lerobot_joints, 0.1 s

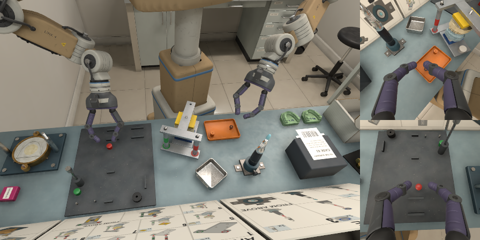R joints 19 61 -110 113 63 -55 159, 237 -406 58, 57 -22 -79, -37 -93 0, 34, tips 0 -26 146, 0 25 147. L joints 37 30 -78 97 -25 -29 142, 360 31 103, 32 -59 -74, -88 -48 -1, 12, tips 0 15 146, 0 -14 147. Torso joints 710. Base. Camera 677 -377 630, -55 30 -78, 44 90 4
{"right_j1.pos": 18.7, "right_j2.pos": 60.6, "right_j3.pos": -110.3, "right_j4.pos": 112.7, "right_j5.pos": 63.0, "right_j6.pos": -54.7, "right_j7.pos": 159.2, "right_grip.pos": 27, "right_thumb_x.pos": 0.0, "right_thumb_y.pos": -25.8, "right_thumb_z.pos": 146.0, "right_index_x.pos": 0.0, "right_index_y.pos": 24.9, "right_index_z.pos": 146.8, "left_j1.pos": 37.2, "left_j2.pos": 30.0, "left_j3.pos": -78.2, "left_j4.pos": 97.4, "left_j5.pos": -25.1, "left_j6.pos": -29.5, "left_j7.pos": 142.1, "left_grip.pos": 10, "left_thumb_x.pos": 0.0, "left_thumb_y.pos": 15.0, "left_thumb_z.pos": 146.4, "left_index_x.pos": 0.0, "left_index_y.pos": -14.1, "left_index_z.pos": 146.6, "t1.pos": 709.6, "forward.pos": 0.0, "left.pos": 0.0, "turn_left.pos": 0.0}

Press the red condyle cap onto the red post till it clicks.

{"right_j1.pos": 18.5, "right_j2.pos": 60.1, "right_j3.pos": -110.4, "right_j4.pos": 112.4, "right_j5.pos": 63.8, "right_j6.pos": -54.7, "right_j7.pos": 158.6, "right_grip.pos": 27, "right_thumb_x.pos": 0.0, "right_thumb_y.pos": -25.8, "right_thumb_z.pos": 146.4, "right_index_x.pos": 0.0, "right_index_y.pos": 25.5, "right_index_z.pos": 147.0, "left_j1.pos": 37.2, "left_j2.pos": 30.0, "left_j3.pos": -78.2, "left_j4.pos": 97.5, "left_j5.pos": -25.1, "left_j6.pos": -29.5, "left_j7.pos": 142.1, "left_grip.pos": 10, "left_thumb_x.pos": 0.0, "left_thumb_y.pos": 15.2, "left_thumb_z.pos": 146.4, "left_index_x.pos": 0.0, "left_index_y.pos": -14.8, "left_index_z.pos": 146.7, "t1.pos": 709.6, "forward.pos": 0.0, "left.pos": -0.2, "turn_left.pos": 0.0}
